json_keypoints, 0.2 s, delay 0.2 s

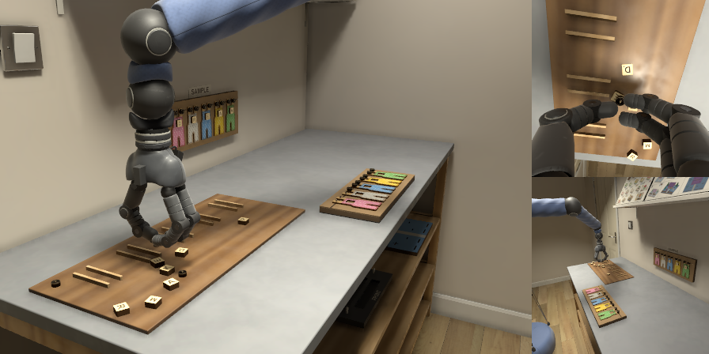R 872 1 57, 1 0 -100, -99 -13 -1, 4, tips 0 -15 159, 15 14 160, -15 9 159. Base. Camera 283 590 418, 50 -82 -28, -85 -52 1
{"arm": {"points": [870.9, 1.1, 177.4, 883.7, 2.2, 57.5, 860.0, -1.0, 57.3], "thumb": [0.0, -15.2, 158.7], "index": [15.2, 13.8, 160.4], "middle": [-15.2, 8.6, 159.0]}, "base": [0.0, 0.0, 0.000]}

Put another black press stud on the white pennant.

{"arm": {"points": [838.4, -121.2, 177.1, 847.9, -120.5, 57.1, 828.1, -123.1, 57.2], "thumb": [0.0, -12.0, 157.2], "index": [15.2, 9.9, 158.7]}}
